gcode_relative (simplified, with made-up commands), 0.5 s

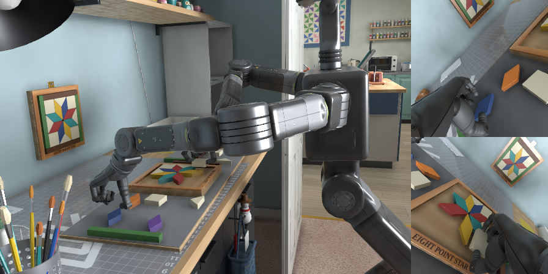R 431 18 929, 0 -3 -100, 100 0 0, 28, tips 16 18 107, 17 77 108, 6 45 62, -10 43 56, -21 41 51. L 559 379 913, 0 0 -100, -97 26 0, 25, tips 16 -19 107, 17 -74 108, 6 -44 74, -10 -40 66, -21 -39 60. Base. Camera 56 1191 1302, 28 -93 -22, -96 -28 -4

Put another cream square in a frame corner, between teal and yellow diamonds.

T1 G91 G1 X-0.3 Y-1.5 Z-3.6 A-1.8 B0.1 C0.0 S12.9
T2 G91 G1 X-0.3 Y-2.0 Z-5.2 A0.0 B0.0 C0.0 S25.2
